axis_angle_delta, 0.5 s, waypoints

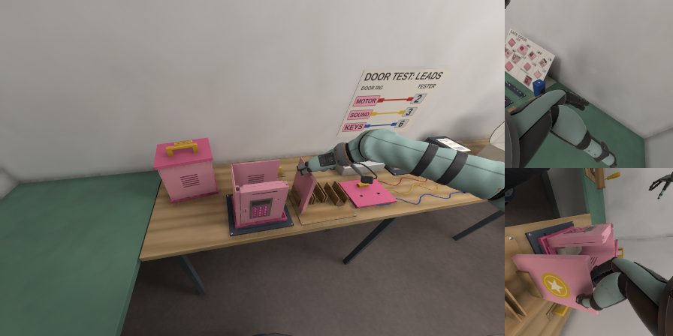R 540 -273 158, 57 1 -82, -1 100 0, 13, tips 12 27 105, 20 53 105, 5 52 106. L 363 440 411, 73 47 -50, 66 -67 33, 81, tips 13 10 103, 18 -89 104, 3 -89 105. Base. Head -10 32. Camera 171 -16 528, 73 -15 -67, -17 -98 3

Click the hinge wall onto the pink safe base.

right gripper: 0.0; thumb: 0.0 0.9 -0.1; index: 0.0 -1.1 -0.1; middle: 0.0 -1.1 -0.1
left position: 0.0 0.0 0.0; rotation: -0.95 -0.31 0.03 0.1
base: 0.0 0.0 0.0
